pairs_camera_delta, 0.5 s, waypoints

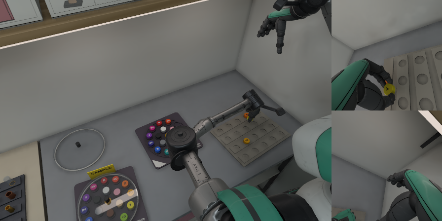R 367 -243 752, 3 68 73, -24 -71 67, 96, tips 15 -12 123, 21 106 124, 4 106 125, -13 107 122, -28 104 102. L 392 32 980, 2 67 74, -51 64 -57, 19, tips 15 -30 124, 24 -63 125, 6 -64 125, -10 -40 60, -21 -40 54. Base. Camera 821, -3 -68 -73

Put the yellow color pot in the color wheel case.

R: position x=-1 y=+0 z=-1 rotation rx=+0.0 ry=+0.0 rz=+0.0 | L: position x=-120 y=+10 z=-18 rotation rx=-0.3 ry=-0.2 rz=-0.2 grip=-16 thumb thumb_x=+1 thumb_y=-16 thumb_z=-5 index index_x=-1 index_y=+9 index_z=-3 middle middle_x=+0 middle_y=+8 middle_z=-3 ring ring_x=-1 ring_y=-2 ring_z=-3 little little_x=+0 little_y=-1 little_z=-3 | base forward=+0 left=+0 turn_left=+0.0
